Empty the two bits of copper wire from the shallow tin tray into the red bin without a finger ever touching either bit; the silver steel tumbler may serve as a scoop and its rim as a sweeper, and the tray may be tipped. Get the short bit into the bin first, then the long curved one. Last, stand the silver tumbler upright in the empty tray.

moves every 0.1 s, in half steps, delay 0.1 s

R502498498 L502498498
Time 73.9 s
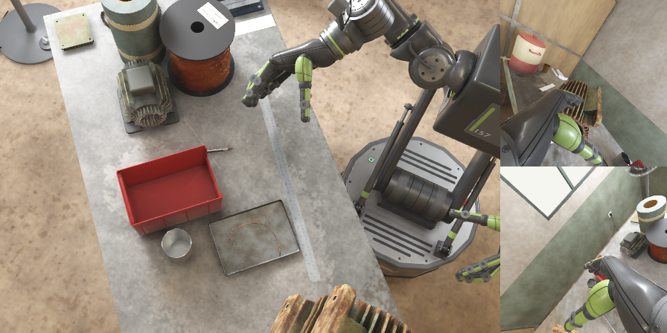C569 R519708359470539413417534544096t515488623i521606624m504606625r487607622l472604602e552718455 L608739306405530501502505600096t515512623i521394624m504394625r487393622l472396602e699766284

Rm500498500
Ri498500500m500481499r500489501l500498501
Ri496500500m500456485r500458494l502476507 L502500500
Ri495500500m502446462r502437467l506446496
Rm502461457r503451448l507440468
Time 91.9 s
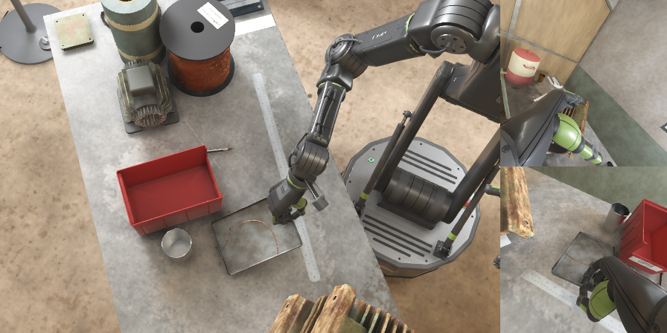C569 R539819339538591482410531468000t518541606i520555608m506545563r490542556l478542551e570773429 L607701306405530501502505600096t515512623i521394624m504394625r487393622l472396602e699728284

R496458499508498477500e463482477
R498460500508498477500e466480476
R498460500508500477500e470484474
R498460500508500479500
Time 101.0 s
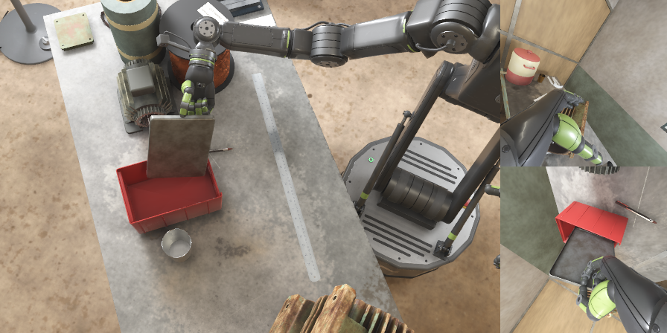C569 R472770380486467407496594467000t519541606i522554607m507545563r490543556l478542551e557763429 L607701306405530501502505600096t515512623i521394624m504394625r487393622l472396602e699728284

R520486441513500504500
R514490466i502490493
R506494489
R502496500
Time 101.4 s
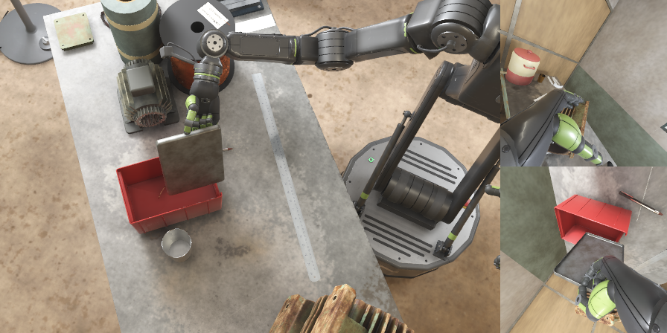C569 R475768370486473405494596474000t521541607i520554607m507545563r490543556l478542551e560766428 L608701306405530501502505600096t515512623i521394624m504394625r487393622l472396602e699728284

R502496502500498500500
Rt501511494i500489493
hold
R505492497502500502500
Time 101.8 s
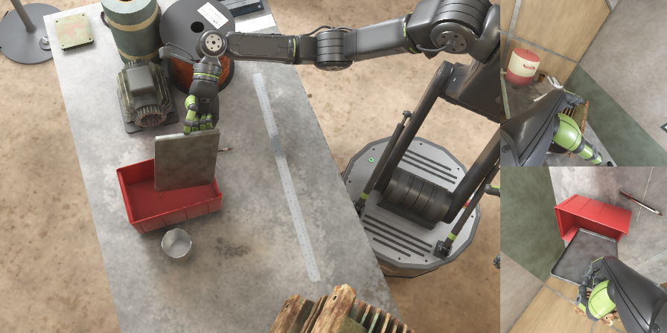C569 R475768370487473404495596474000t520541607i520554608m507545563r490543556l478542551e560765428 L607701306405530501502505600096t515512623i521394624m504394625r487393622l472396602e699728284

R507478485515500505500
R511462469529502507500
R513450462537502508500
R513446460537500508500
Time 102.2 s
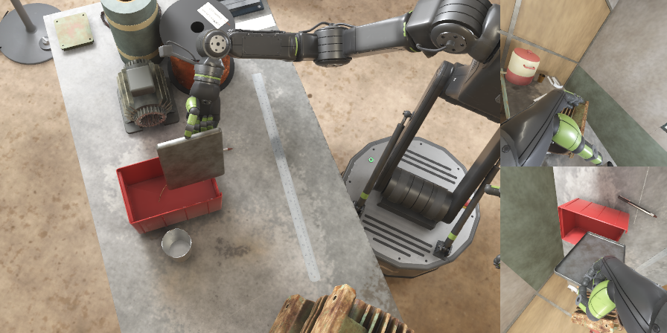C569 R477763364487491401490599492000t520541607i519554607m507545563r490543556l478542551e558763431 L607701306405530501502505600096t515512623i521394624m504394625r487393622l472396602e699728284

R511436457537500508500
R516430454537498506500
R534440453534492506500
R559458453528486505500
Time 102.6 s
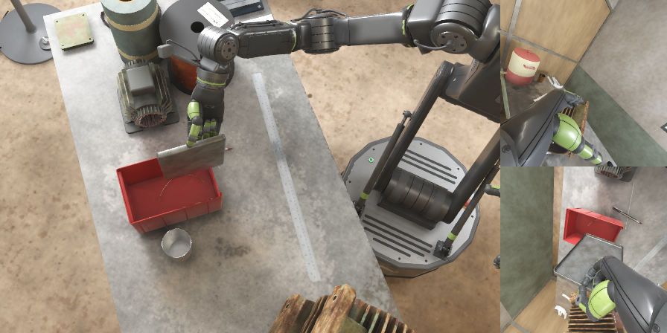C569 R479752355488515402485598516000t520541607i519554608m507545563r490543556l478542551e551754432 L607701306405530501502505600096t515512623i521394624m504394625r487393622l472396602e699728284

R581482455522480504500
R595500458516474501500t500511492i502490493
R598508460513472498500
R598510460511472498500
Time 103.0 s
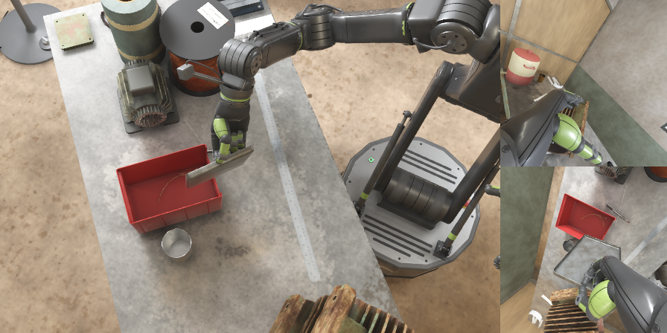C569 R497751346503529404480594528000t520541607i520555608m507545563r490543556l478542551e547750432 L608701306405530501502505600096t515512623i521394624m504394625r487393622l472396602e699728284

R594512459510468500500
R590514461512466500500t501510494i500488492
R575518466512464502500
R560522472509464506500
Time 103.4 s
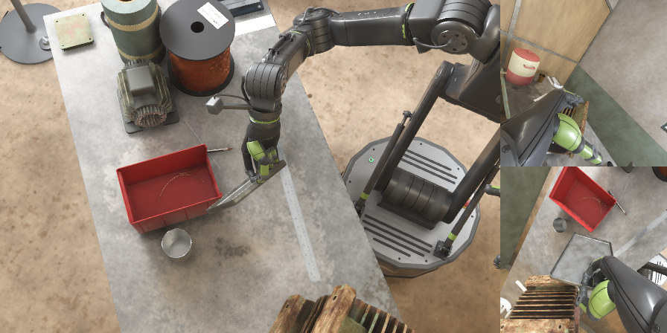C569 R518754337525537411473591531000t518541606i519555608m507545563r490543556l478542551e546750430 L607701306405530501502505600096t515512623i521394624m504394625r487393622l472396602e699728284

R542526479505464507500i502489493
R529528483505462507500
R523530484505462509500
R519528483503462509500i500488492
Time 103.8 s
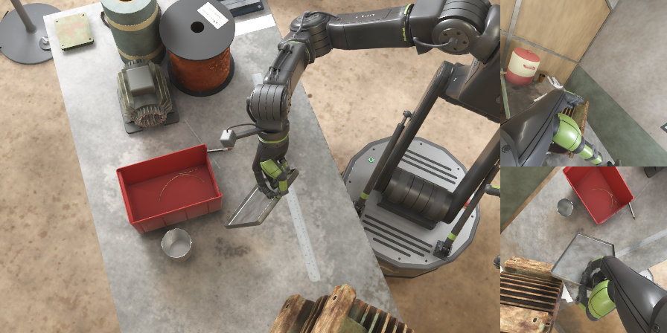C569 R527761333547543423461588526000t520541606i522555608m507545563r490543556l478542551e544749427 L607701306405530501502505600096t515512623i521394624m504394625r487393622l472396602e699728284

R521528485503464509500
R523528486505464509500
R523528484505464509500
R521528483505464509500
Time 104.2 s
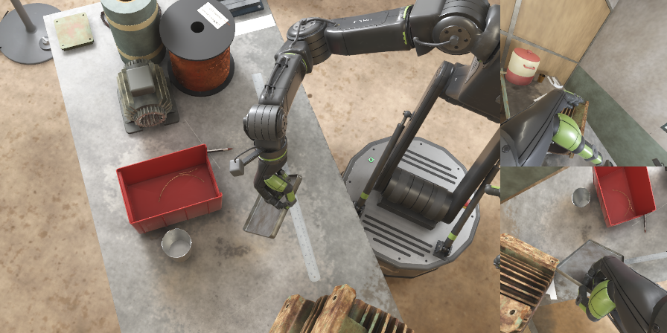C569 R532769330563548440450585516000t520541607i519555608m507545563r490543556l478542551e543748423 L607701306405530501502505600096t515512623i521394624m504394625r487393622l472396602e699728284

R519532485504464511500
R517536487502464513500
R507542493501466516500
R496548501501468520500
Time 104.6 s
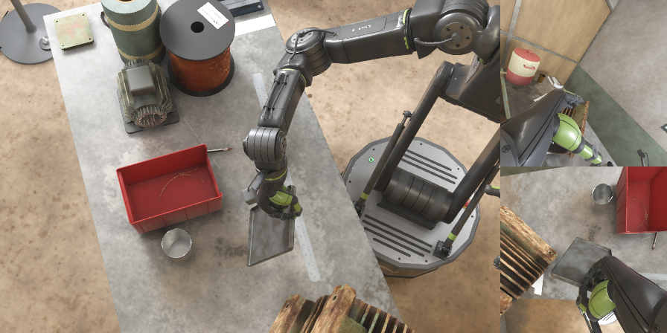C569 R535777327573555460441581502000t519541607i519555608m507545563r490543556l478542551e542749416 L607701306405530501502505600096t515512623i521394624m504394625r487393622l472396602e699728284

R486554508498472524500
R480558513495474528500
R475560516495474528500
R475562516495474528500
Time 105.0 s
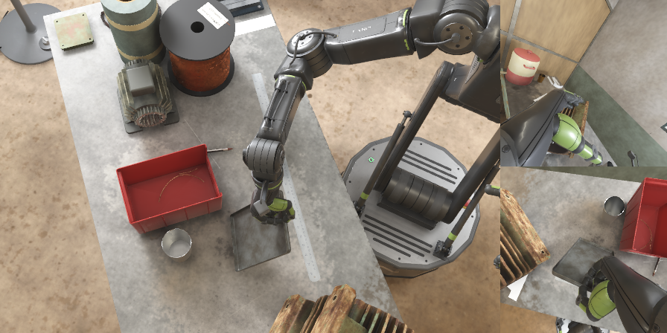C569 R531790329570567474429569487000t520541607i519555608m507545563r490543556l478542551e543750416 L607701306405530501502505600096t515512623i521394624m504394625r487393622l472396602e699728284

R485564516495478530500
R495566515495484532500
R514566515493490531500
R528566515491496531500
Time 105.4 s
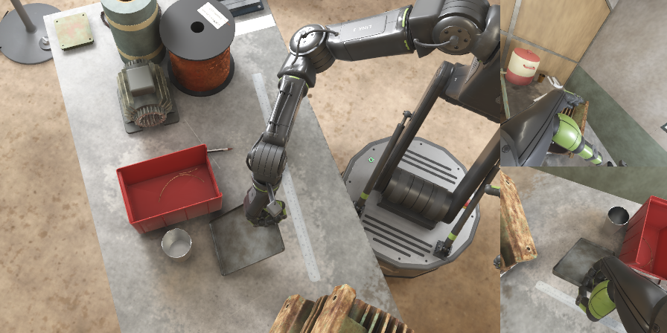C569 R528806333557580482419552473000t520540607i519554608m507545563r490543556l478542551e545752421 L607701306405530501502505600096t515512623i521394624m504394625r487393622l472396602e699728284

R536564514490500533500
R534558512490500533500t500511493i503489492
R533554510492500533500
R531554511492500533500
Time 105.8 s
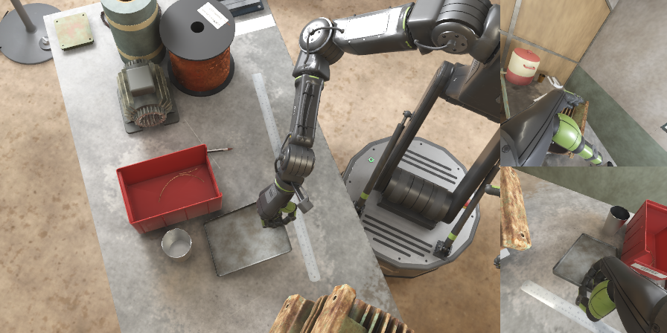C569 R534820335538590476410530469000t520540607i519554608m507545563r490543556l478542551e552758429 L607701306405530501502505600096t515512623i521394624m504394625r487393622l472396602e699728284

R525552508492500533500
R521550508494500534500
R517546507495500530500
R513542506495500528500e544532502
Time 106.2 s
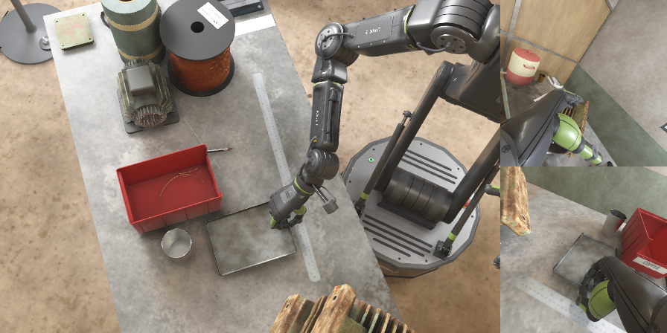C569 R539832336516595472406506467000t520540607i519554608m507545563r490543556l478542551e563766432 L607701306405530501502505600096t515512623i521394624m504394625r487393622l472396602e699728284

R507534505496500524500e537526498
R506526503499500518500
R504512503
R502502500499500504500
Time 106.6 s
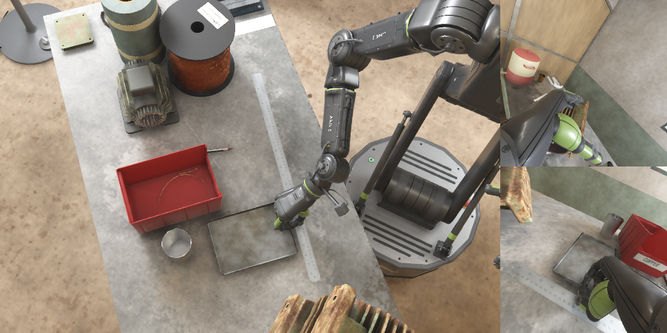C569 R539839337502595470406491467000t520540607i519554608m507545563r490543556l478542551e571772433 L607701306405530501502505600096t515512623i521394624m504394625r487393622l472396602e699728284

hold
R502496500500500500500
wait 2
Rt499511493
hold
R500496500
hold
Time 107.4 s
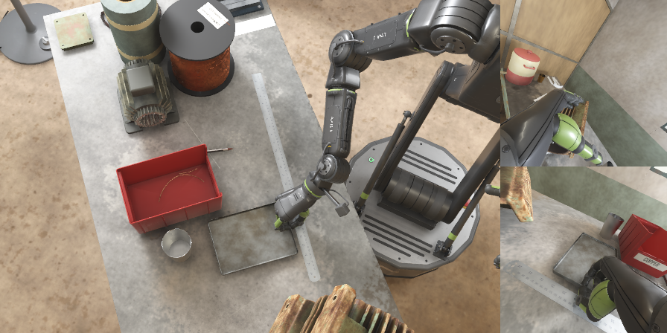C569 R539839337501595470406491467000t519540607i519554608m507545563r490543556l478542551e572773433 L607701306405530501502505600096t515512623i521394624m504394625r487393622l472396602e699728284

hold
R500498502
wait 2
Rt499506497i501494496
Rt501500500i500499500
Rt500498500i500502500
Rt500495500i499504500
Rt499492501i499507499m500499503r500499502l500499501
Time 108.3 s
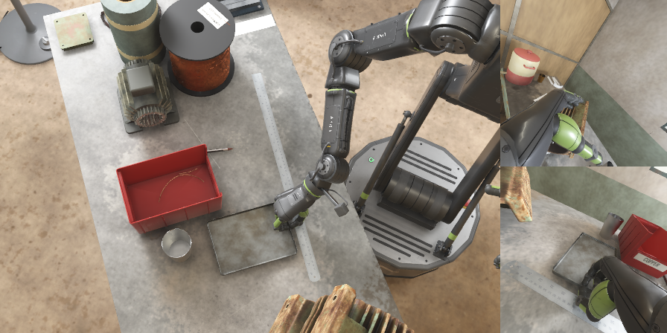C569 R539840337501595470406491467000t519539607i519555608m507545563r490543556l478542551e572773433 L607701306405530501502505600096t515512623i521394624m504394625r487393622l472396602e699728284

Rt499493500m500499506r500496503l501497503
Rt499497499m500500506r500499505l500499504
Rm500500506r500499504l500499503
Rm500500505r499501505l500501504
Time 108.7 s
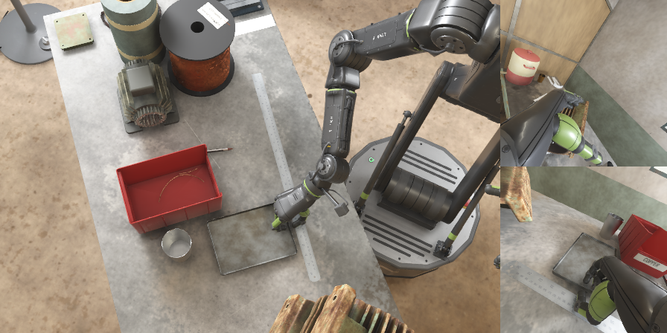C569 R539839337501595470406491467006t518532607i518562607m507544568r490540559l478540554e572773433 L607701306405530501502505600096t515512623i521394624m504394625r487393622l472396602e699728284

Rm500500502l501499504
Rm500500502r500500502l501499504
Rm500500502r500500502
hold
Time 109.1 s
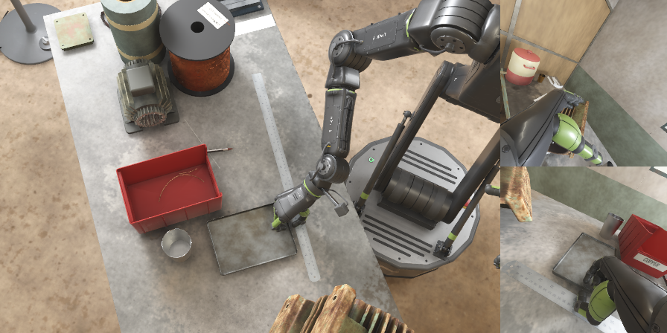C569 R539839337501595470406491467006t518532606i518562607m507543573r490541564l479539559e572773433 L607701306405530501502505600096t515512623i521394624m504394625r487393622l472396602e699728284

R500478498r500499501
R498444498r500499501
R481420495504498503500
R453418488507496505500
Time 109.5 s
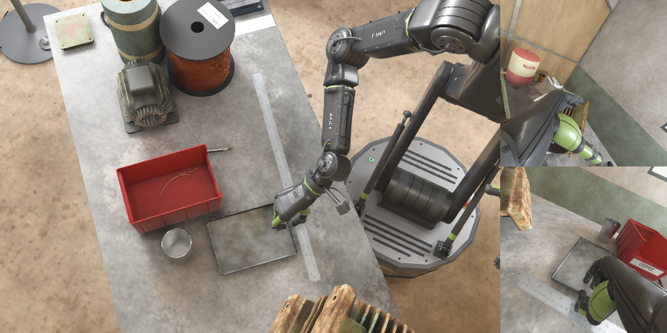C569 R538832337501595470406491467006t518532606i518562607m507543574r490540566l479539560e570771434 L607701306405530501502505600096t515512623i521394624m504394625r487393622l472396602e699728284

R432422482509494508500e434458481
R426426481511494508500
R424428481511494508500
R422430480509494508500
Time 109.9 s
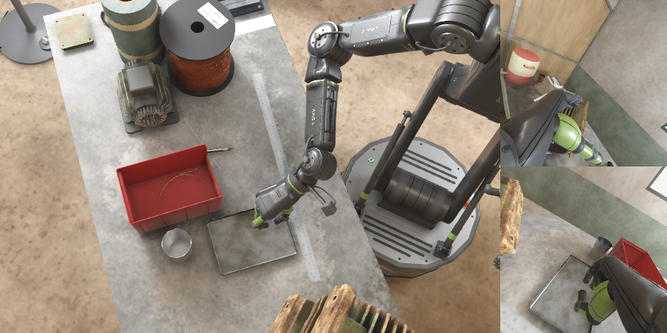C569 R523816333497597477408488462006t518532606i518562607m507543574r490540566l479539560e558763430 L607701306405530501502505600096t515512623i521394624m504394625r487393622l472396602e699728284

R418436480509494508500
R412450479509494508500
R407464476509496508500
R403476475507496507500
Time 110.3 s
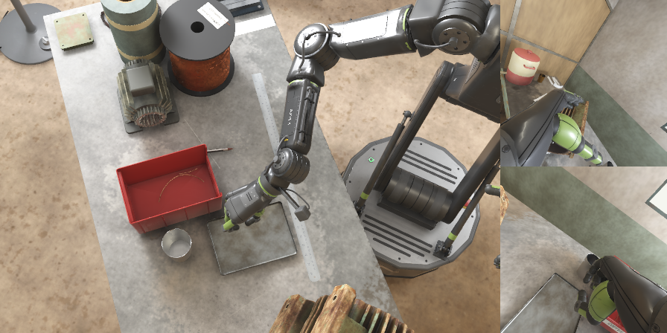C569 R504805329492598484411486457006t518532606i518562607m507543574r490540566l479539560e548756423 L608701306405530501502505600096t515512623i521394624m504394625r487393622l472396602e699728284

R403484475507496507500
R402486477507496507500
R402488477507496507500
R403488475507496507500
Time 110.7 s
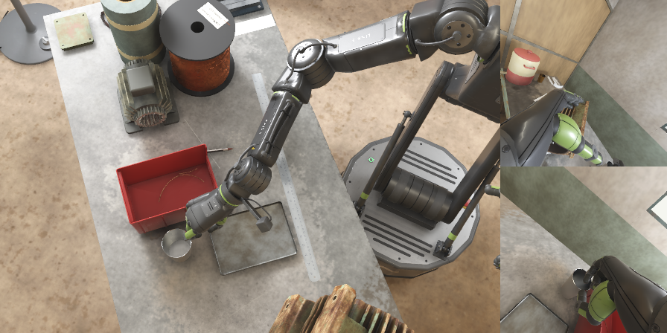C569 R481802323488599489413485454006t518532606i518562607m507543574r490540566l479539560e544752410 L607701306405530501502505600096t515512623i521394624m504394625r487393622l472396602e699728284

R426490481505496507500
R467494490
R496498499
hold
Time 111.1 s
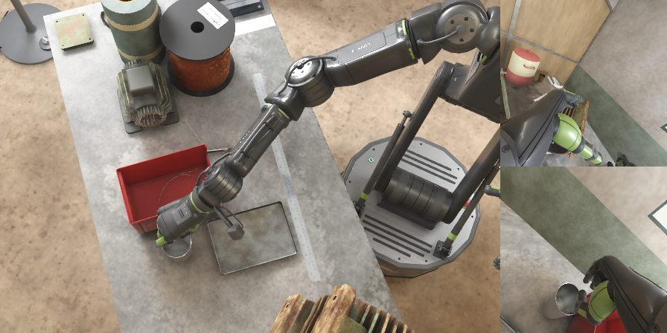C569 R468801320486599492414483451006t518532606i518562607m507543574r490540566l479539560e542748397 L607701305405530501502505600096t515512623i521394624m504394625r487393622l472396602e699728284

hold
hold
hold
hold
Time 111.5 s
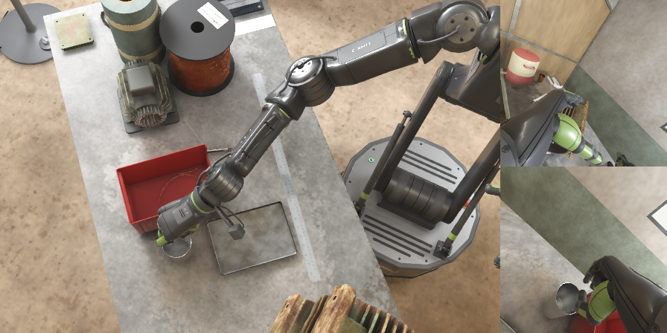C569 R468801320485599492414483452006t518532606i518562607m507543574r490540566l479539560e542748397 L607701306405530501502505600096t515512623i521394624m504394625r487393622l472396602e699728284

R504498501
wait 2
R502496500
Ri500500501
Rt500497505i499503505m499500504r500500501
Rt500485514i497517515m499502519r500498512l500499504
Rt501472518i499532517m498522542r498512541l501501526
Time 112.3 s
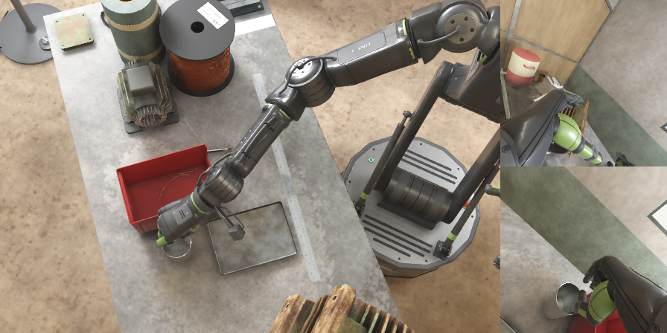C569 R468801320485599492414483452007t518532607i518563610m506543575r490540566l479539560e542749397 L607701306405530501502505600096t515512623i521394624m504394625r487393622l472396602e699728284

Rt500464511i502535509m497555544r497542553l497524546
Rt498472503i505522501m498552528r497567537l492559538
Rt497484498i505510498m500534507r499553512l492559515
Rm501517500r501522500l497534497
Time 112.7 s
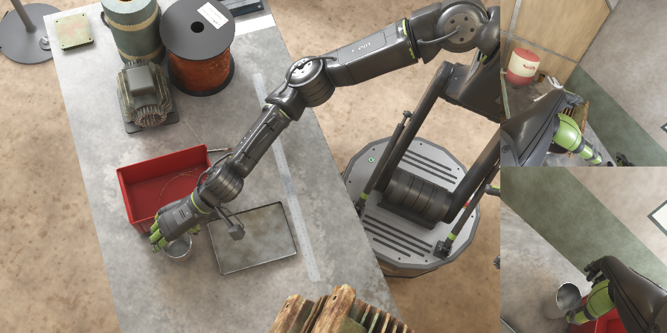C569 R469801320485599492414483452087t518494625i518602625m503590626r487580623l475565609e542749397 L607701306405530501502505600096t515512623i521394624m504394625r487393622l472396602e699728284

Rr501508499l500512495
Rt499499500l500507496
R504502501t499505501i500495501m500496499r500497499l500501499
R502530500r500496499
